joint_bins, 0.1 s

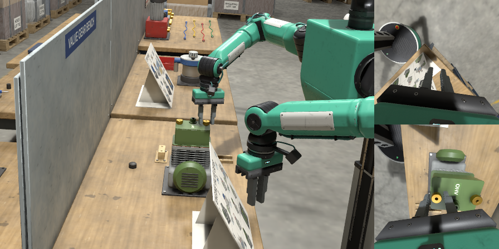R joints 67 87 -88 130 -105 74 -47, 376 -415 256, 0 0 -100, 100 2 0, 34. L joints 109 67 -122 125 -92 74 -11, 452 323 320, -1 0 -100, 92 39 -1, 19. Torso joints 785. Base. Camera 924 1454 933, -23 -91 -34, -97 23 6

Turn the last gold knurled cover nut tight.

127 127 129 127 128 130 84 79 128 128 128 128 128 128 128 44 128 128 128 128
